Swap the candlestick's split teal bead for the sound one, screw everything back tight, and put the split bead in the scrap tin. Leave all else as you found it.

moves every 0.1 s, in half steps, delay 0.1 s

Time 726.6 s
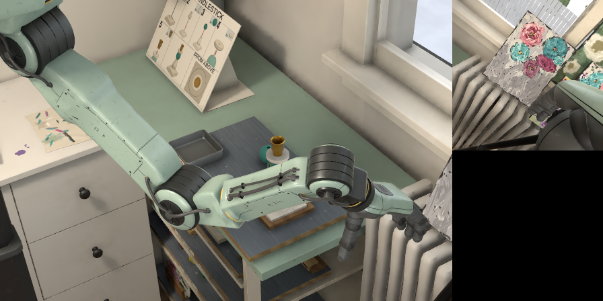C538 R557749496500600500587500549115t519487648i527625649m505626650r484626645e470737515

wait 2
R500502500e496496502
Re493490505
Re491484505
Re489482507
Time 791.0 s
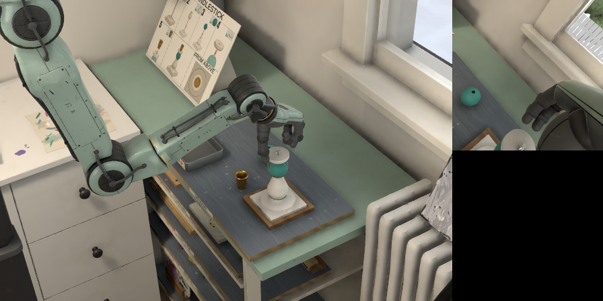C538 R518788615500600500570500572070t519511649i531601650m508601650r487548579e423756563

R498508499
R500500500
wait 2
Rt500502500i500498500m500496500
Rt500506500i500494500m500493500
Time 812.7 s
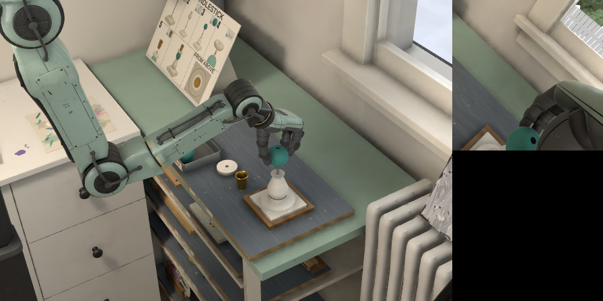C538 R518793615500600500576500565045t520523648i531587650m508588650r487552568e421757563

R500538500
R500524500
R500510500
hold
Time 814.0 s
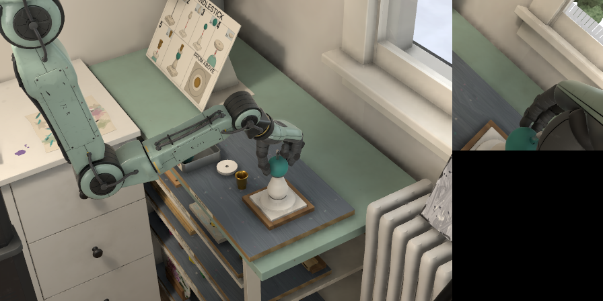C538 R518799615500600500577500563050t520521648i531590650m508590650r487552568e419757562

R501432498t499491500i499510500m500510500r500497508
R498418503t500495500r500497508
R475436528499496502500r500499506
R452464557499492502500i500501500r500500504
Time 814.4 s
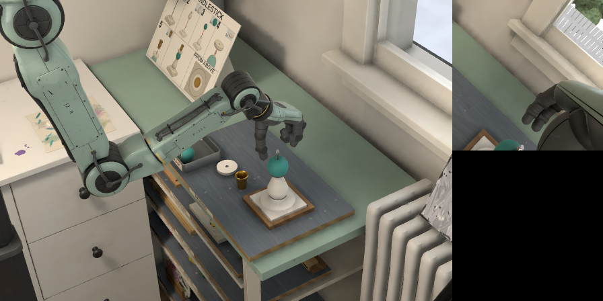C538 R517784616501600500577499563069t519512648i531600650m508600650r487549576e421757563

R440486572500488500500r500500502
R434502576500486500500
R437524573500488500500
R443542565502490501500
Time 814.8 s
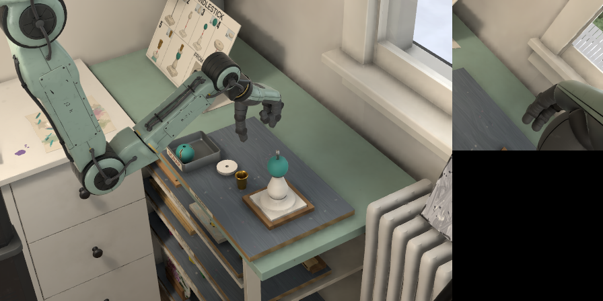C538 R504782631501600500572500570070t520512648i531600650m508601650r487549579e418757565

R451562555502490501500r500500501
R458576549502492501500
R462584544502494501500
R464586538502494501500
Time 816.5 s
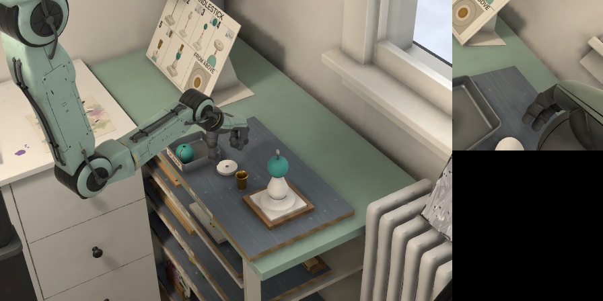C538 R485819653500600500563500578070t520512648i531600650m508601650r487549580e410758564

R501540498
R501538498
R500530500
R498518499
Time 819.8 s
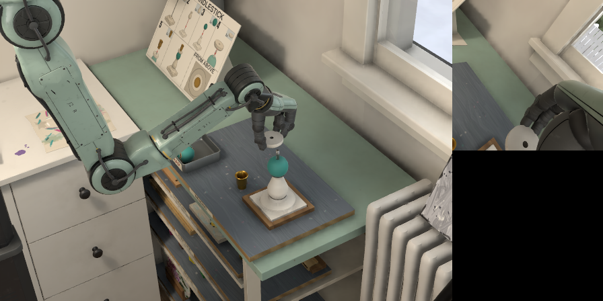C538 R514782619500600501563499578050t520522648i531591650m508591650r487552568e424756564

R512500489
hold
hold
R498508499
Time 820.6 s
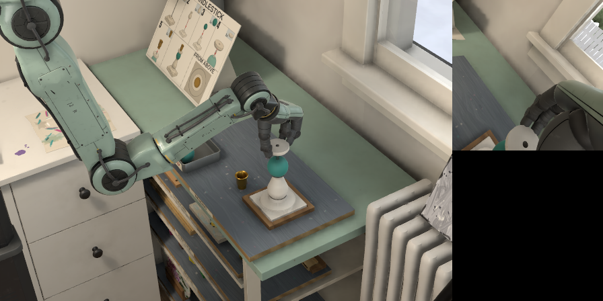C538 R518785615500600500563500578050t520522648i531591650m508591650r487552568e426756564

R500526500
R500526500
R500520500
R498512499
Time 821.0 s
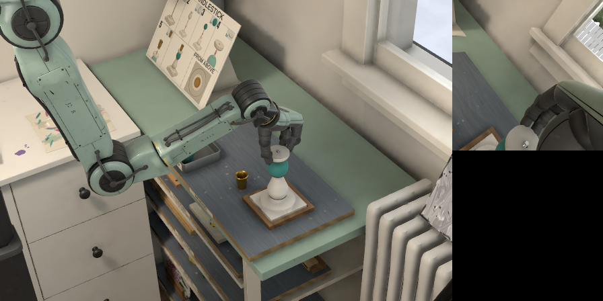C538 R518789615500600500563500578050t520522648i531591650m508591650r487552568e424756563

hold
hold
hold
Rt501509499i500495499m500495499
R500502500500502500500t500503500i500498500m500498500
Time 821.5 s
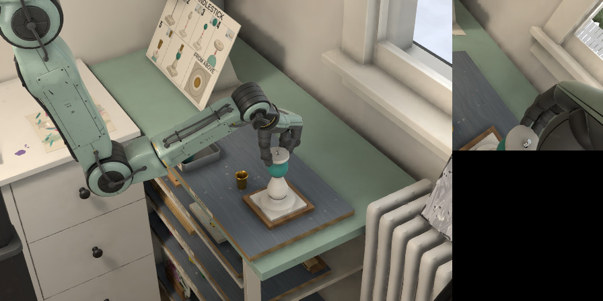C538 R518791615500600500563500578050t520522648i531591650m508591650r487552568e424756563

R500500500500504500500t500499500i500501500m500501500
hold
R500500500500502500500i500501500m500501500
R500496500500504500500t500499500i500501500m500501500
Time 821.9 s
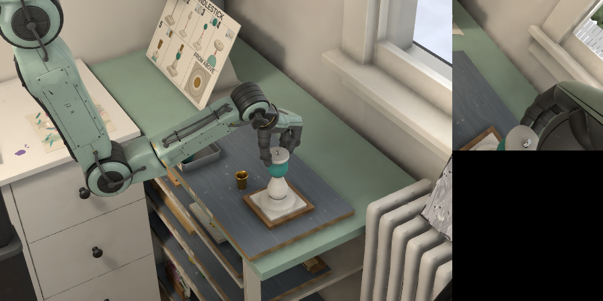C538 R518791615500600500565500576054t519520649i531592650m508593650r487552568e423757563

R500478500t500497500i500503500m500503500
R496460505t500494500i500505500m500505500r500499503
R478454521500494500500t500495500r500499506
R455462541499488502500t500497500r500499506
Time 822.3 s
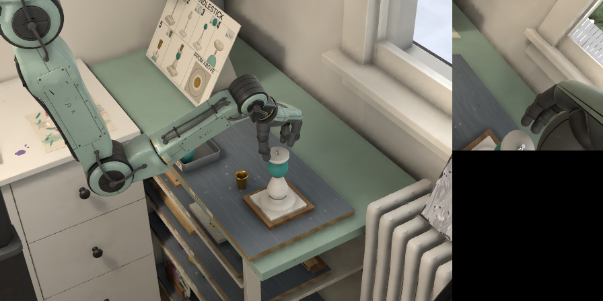C538 R517785616500600500565499576061t519516649i531596650m508597650r487551569e424756563

R437480557499486502500r500499507
R428500565500482500500r500499506
R431528560500480500500r500498505
R443554549502482501500
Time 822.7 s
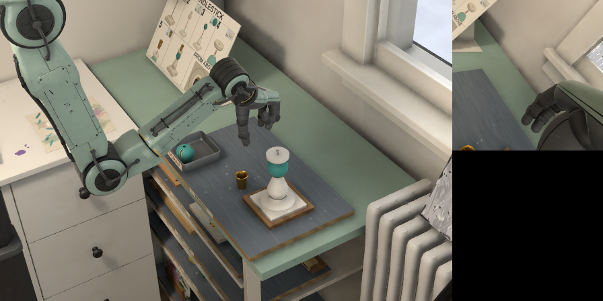C538 R505782626501600500557500582064t519514649i531598650m508598650r487550577e420757564

R464578533502484501500
R481594518502486501500t500501500
R490598510502488501500
R493594505503490500500
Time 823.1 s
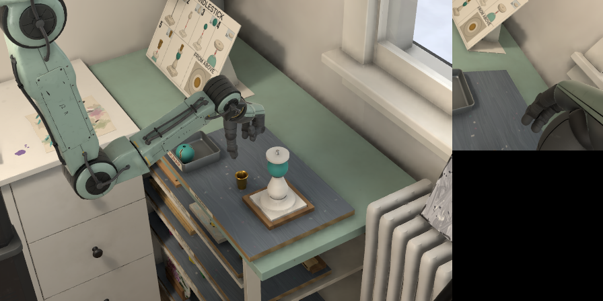C538 R496800635500600499546501589064t519514649i531598650m508598650r487548580e414758563

R495576503501492498500
R497552500
R500526500501498498500
hold
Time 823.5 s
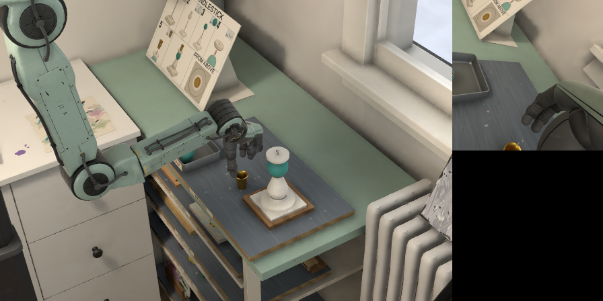C538 R494814635500600500541500591064t519515649i531598650m508598650r487548580e413758562

R500502500
hold
hold
hold
R501514498t500504500i500496500m500496500
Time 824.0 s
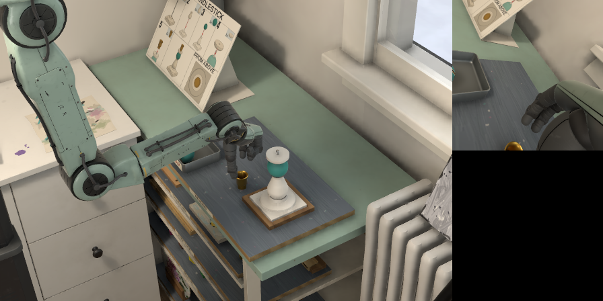C538 R494815635500600500541500591064t519515649i531598650m508598650r487548580e412758562

R501528498t500505500i500495500m500495500
R501538498t500505500i500495500m500495500
R500540500t500504500i500495500m500495500
R500538500t500499500i499500500m500499500
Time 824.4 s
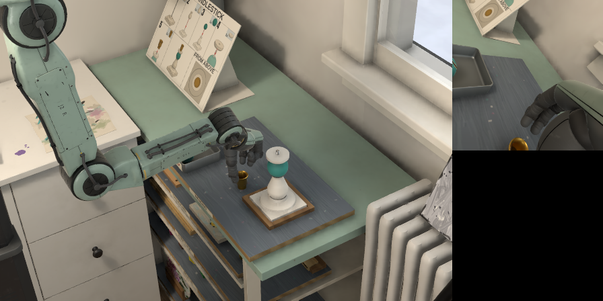C538 R495819635500600500541500591056t520518649i531594650m508594650r487548580e413758562

R500530500t500503500i500498500m500498500r500500499
R501516498t500501500r500501500
R498506499t500501500i500499500
Rt500505499i500497499m500496499r500500499
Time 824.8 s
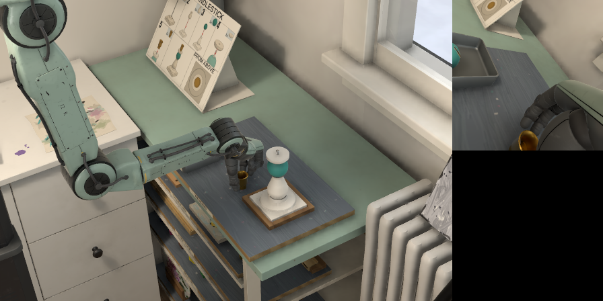C538 R495826635500600500541500591050t520521649i531591650m508590650r487548579e413758562

Rt500501500i500499500m500499500r500500501
hold
Rm500502500r500500501
Rt500501500i500499500m500498500
Rt500505500i500495500m500494500
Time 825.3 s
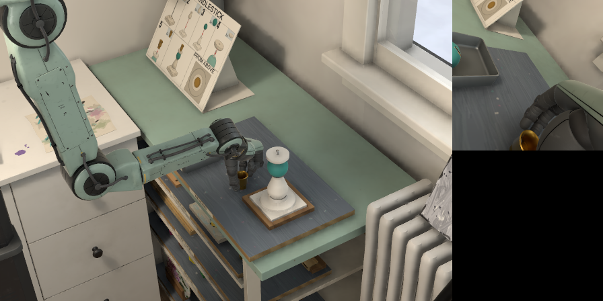C538 R495827635501600500541500591048t519522649i531589650m508589650r487549580e413758562

Rt500508500i500492500m500491500
Rt500510500i500490500m500490500
Rt500511500i500489500m500489500
Rt500510500i500493500m500495500
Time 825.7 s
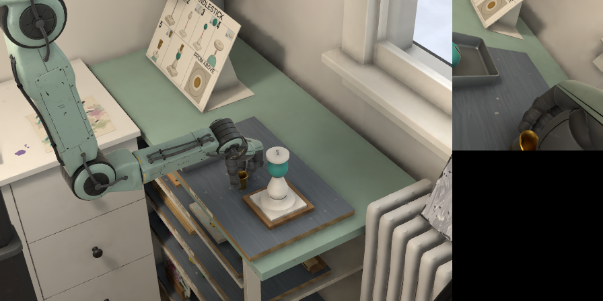C538 R495827635501600500541500591029t520531649i531580650m508579650r487549580e413758562

Rt500498500i500495500m500500499
Rt500503498i499498499m500497498r500500499
Rt501509497i499496498m499494498r500500497
Rt501512497r500500496
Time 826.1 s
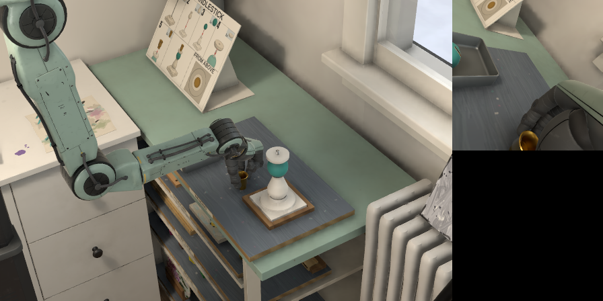C538 R494827635501600500541500591025t519532648i531576650m508577649r487549579e413758562

R500496500
R500476500i499496499r500500497
R501452498500498500500m500494498r500500497
R503424500499492502500i499495499r500500497
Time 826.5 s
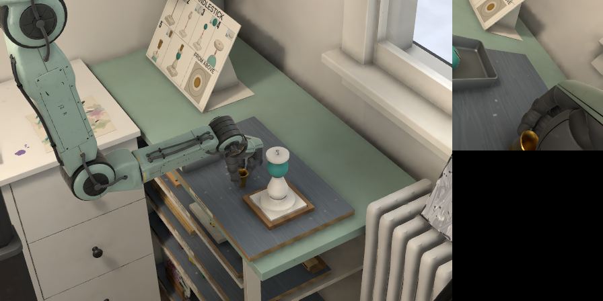C538 R495823635501600500541500591023t520534648i531576650m508576650r487549575e413758562

R503404500499484502500t500511498r500500497
R505400497500474500500t501513497i499494499m500493498r500501497
R507406495500466503500t501514496i499494498m500493497r500501497
R508406496500464503500m500492497r500501497
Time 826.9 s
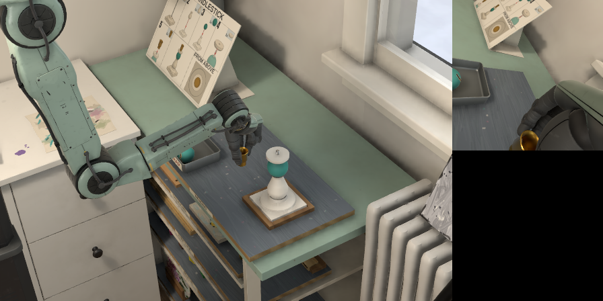C538 R495803634501600500527500596023t520534648i530576650m508576650r487549571e415758563

R508408496499462502500r500501497
R512414489499462502500
R521424481499462502500
R538442469499462502500r500501499
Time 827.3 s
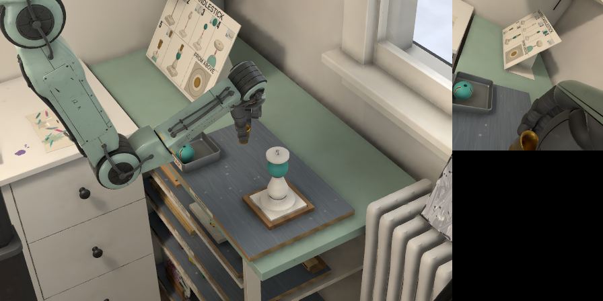C538 R497784632501600500499500600022t520534648i530576650m508576650r487551568e427755568

R556464455500462503500
R569484442500464503500
R574498436499470502500
R561502449499476502500
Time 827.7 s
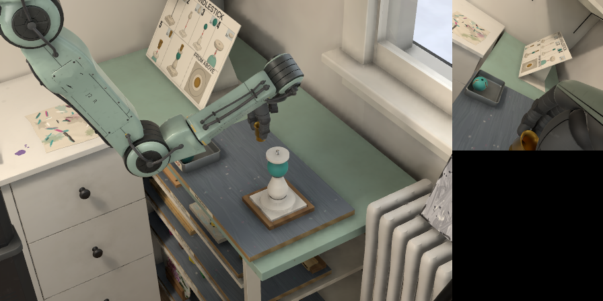C538 R510778622500600501472499596022t520534648i530576650m508576650r487551567e444749570

R542502464500484500500
R519500482498492499500
R507500495
hold
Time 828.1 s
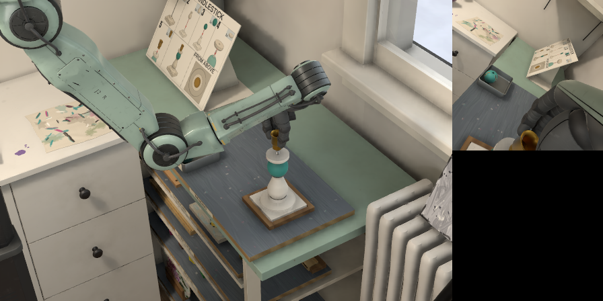C538 R518778615500600501462499592022t520534648i530576650m508576650r487551567e454744569

hold
R500504500500498500500
R500510500500494500500t500514497
R500512500500490500500
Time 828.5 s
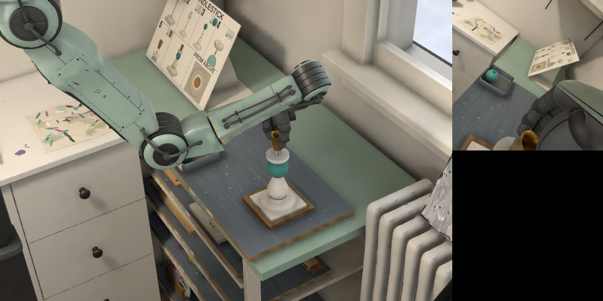C538 R518779615500600500461500592022t520534648i530576650m508576650r487551567e454744569

R500510500500488500500
R499508502500488500500
R499506502500488500500
R500504500
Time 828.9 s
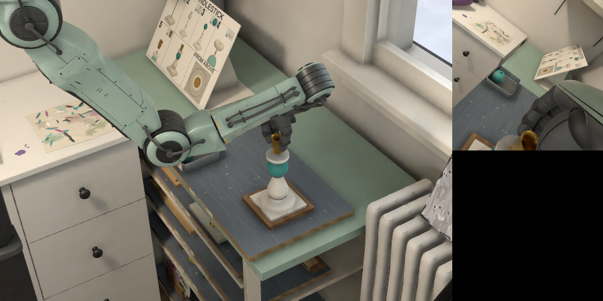C538 R518781615500600500454500589022t519534648i530576649m508576650r487551567e456743570

hold
hold
R502500501500508500500
R502500501500520500500
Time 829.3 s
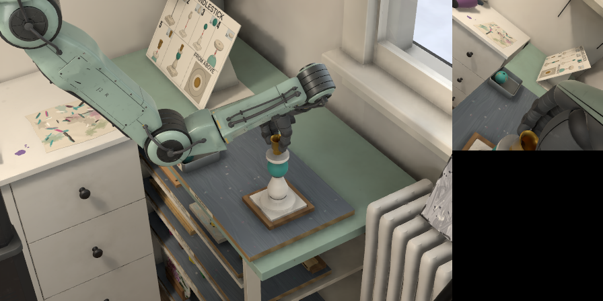C538 R518782615500600500452500588022t520534649i531576649m508576650r487551567e456743570

R500500500498546499500
R500500500498572499500
R500500500501584498500
R500500500501586498500
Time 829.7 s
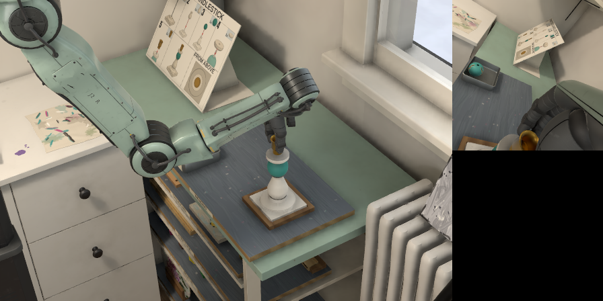C538 R518782615500600499491501600022t519534649i531576649m508576650r487551567e448748567

R500500500500584500500
R502500501500580500500
R500500500501576498500
R500500500500572497500
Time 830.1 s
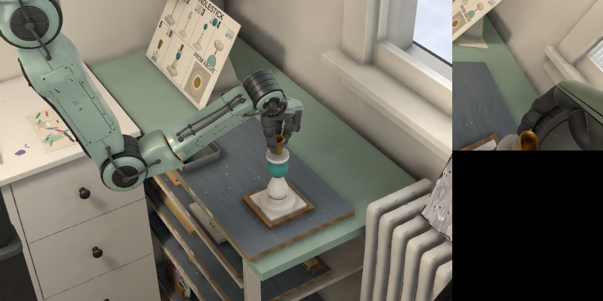C538 R518782615499600500551500586022t519534649i531575649m508576650r487551567e432754564

R500500500498570499500
R500500500500568500500
R501500498500566500500
R501500498500566500500
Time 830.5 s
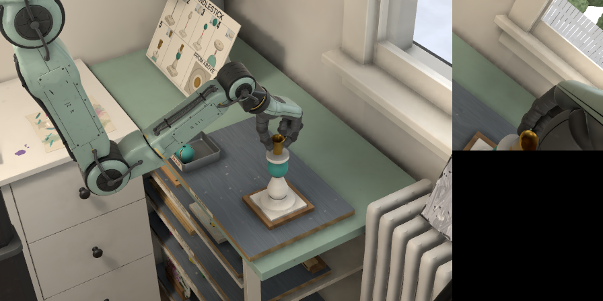C538 R518782615500600500588500548022t519534649i531576649m508576650r487551567e421757564

R500500500498566499500
R500500500498566499500
R501500498498568499500
R501500498499572502500
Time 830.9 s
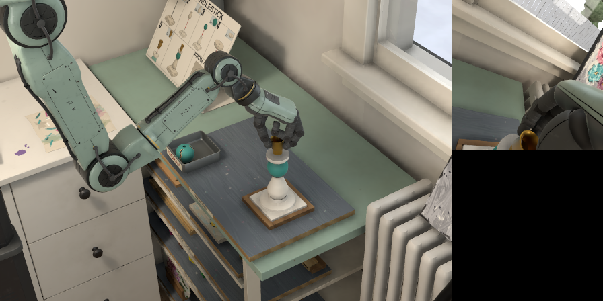C538 R518782615500600500600500506022t519534649i531576649m508576650r487551567e420757567

R501500498499574502500
R500500497500576500500
R498500499500580500500
R498500499499576502500
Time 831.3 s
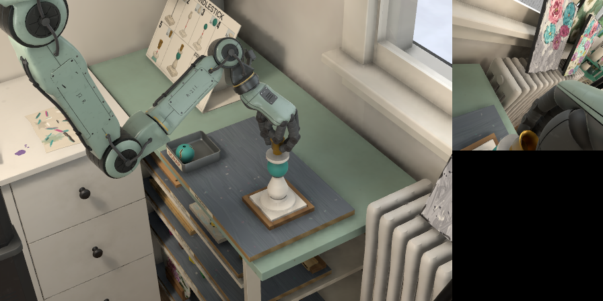C538 R518782615501600501587500451022t519534649i531576649m508576650r487551567e426754575

R498500499499568502500
R498500499499542502500
R498500499499516502500
R498498499499502502500
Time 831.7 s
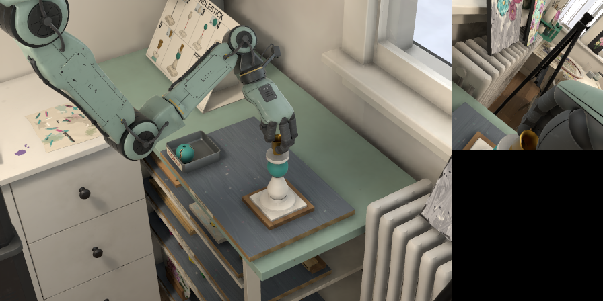C538 R518782615500600500554500416022t519534649i531576649m508576650r487551567e435749584

hold
R498500499t501512497i499495499m500494498
R498500499500496500500t500505499i500498500m500497499
R498500499501490498500t500499500i500501500m500501500
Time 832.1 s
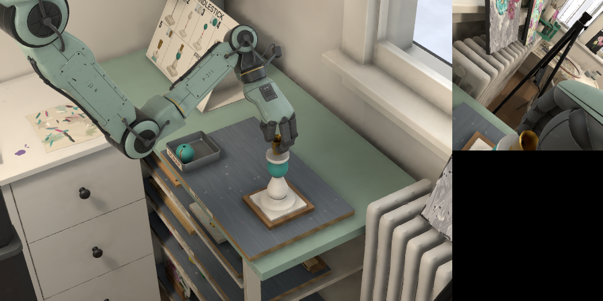C538 R518782615500600499554500416023t519534649i531576650m508576650r487551567e435749585

R498500499503462500500
R498502499502432501500t500499500m500501500
R500500500500418500500i500501500m500501500
R500498500501416498500t499498500i500502500m500502500
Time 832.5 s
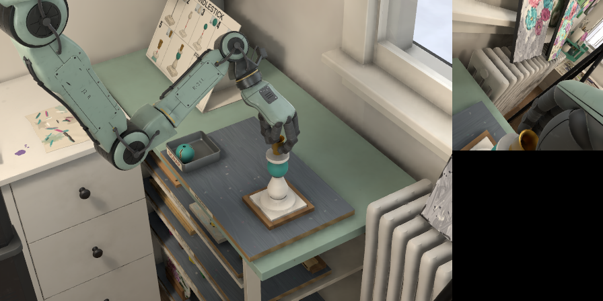C538 R518782615499600500580501440026t519532649i531578650m508577650r487551567e430752580

R500500500501418498500t499497500i500503500m500503500
R500500500501424498500
R502498501501430498500t500499500m500503500r500499503
R502498501503432500500r500497507
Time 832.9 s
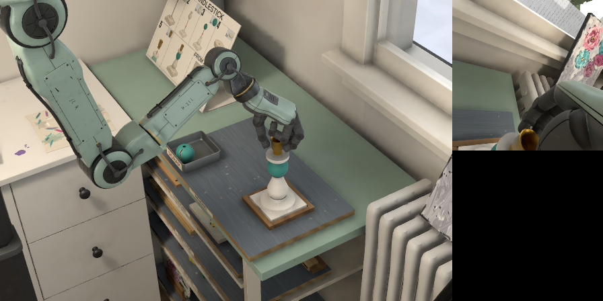C538 R518782615499600499599501488031t519530649i531580650m508580650r487551567e422756569

R500500500503432500500t501501500r500497508
R500498500502432497500i500501500r500498507
R500498500501434498500r500500506
R501498498503434500500
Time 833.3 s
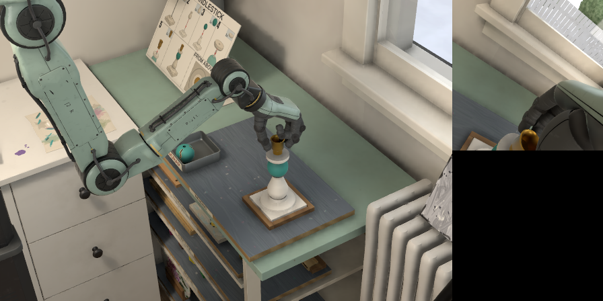C538 R518782615500600499589500545032t519530649i531581650m508582650r487548576e420757565

R503500500503430500500
R502498501502430501500r500500501
R502498501502428501500
R503498500502422501500
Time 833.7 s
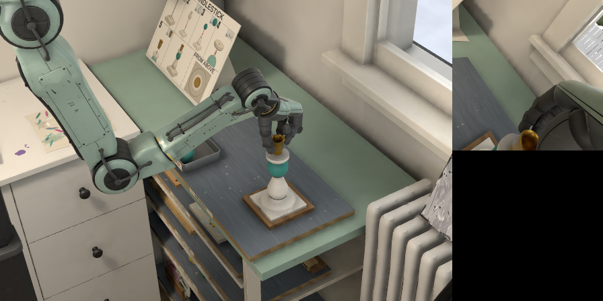C538 R518782615500600500560500580032t519530649i531582650m508582650r487548579e427756564

R503498500500420500500
R502498501500416500500
R500500500500410503500
R500498500500414503500
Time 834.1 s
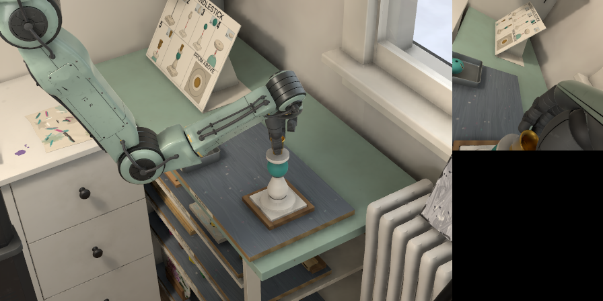C538 R518782615501600500504500600032t519530649i531582650m508582650r487548580e442751566

R502496501500426503500
R502498501499452502500
R500498500500480500500
hold
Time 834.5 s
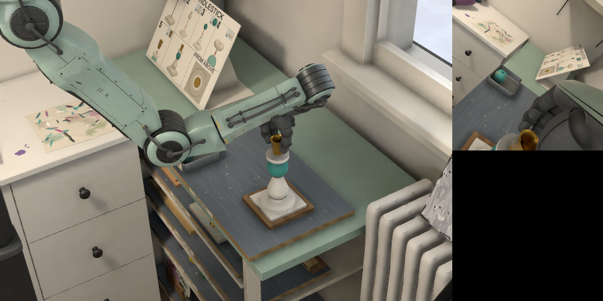C538 R518782615500600500452500588032t519530649i531582650m508582650r487548580e456743570

hold
R500498500499502502500t500501500m500499500
R502500501499504502500t500505500i500496500m500495500
R502500501500504500500t500505500i500493500m500494500
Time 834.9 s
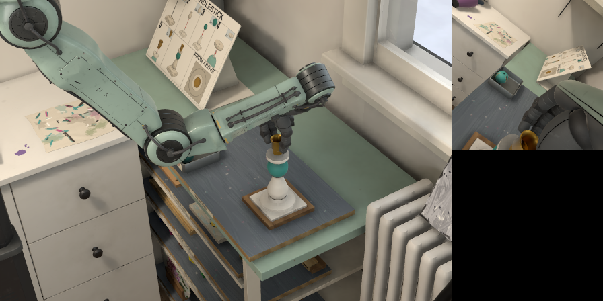C538 R518782615500600500451500587031t519531649i531582650m508582650r487548580e456743570

R500500500500504500500t500505500i500495500m500494500
R497500500500510500500t500499500i500495500m500494500
R498500499500520500500t500504499i499498500m500498499
R498502499500544500500t501511497i499496498m500496497r500500497
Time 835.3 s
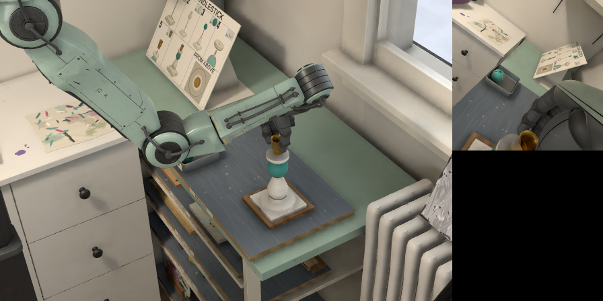C538 R518782615500600500457500590025t519532649i531576650m508576651r487548580e455743570

R501502498500570500500t502517496i499495498m500494497r500500496
R498500499501582498500t502517495i499494498m500493497
R500500500501586498500r500500497
R499500502500586500500t502515496i499493498m499492497r500500497
